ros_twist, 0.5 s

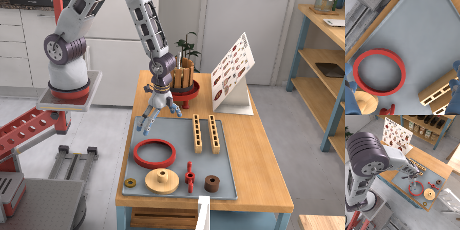R 626 -192 100, -1 1 -100, 67 74 0, 126, tips 18 -93 133, 18 93 134, -18 94 134, -18 -93 134. Base. Camera 645 -1350 859, 2 85 -53, 100 1 5

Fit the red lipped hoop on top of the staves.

twist: {linear: {x: -0.028, y: -0.144, z: -0.110}, angular: {x: 0.00, y: 0.00, z: 0.39}}
gripper: {position: 0.126}
thumb: {thumb_x: 0.000, thumb_y: 0.000, thumb_z: 0.000}
index: {index_x: 0.000, index_y: 0.000, index_z: 0.000}
middle: {middle_x: 0.000, middle_y: 0.000, middle_z: 0.000}
ring: {ring_x: 0.000, ring_y: 0.000, ring_z: 0.000}
cmd_vel: {linear: {x: 0.000, y: 0.000}, angular: {z: 0.000}}
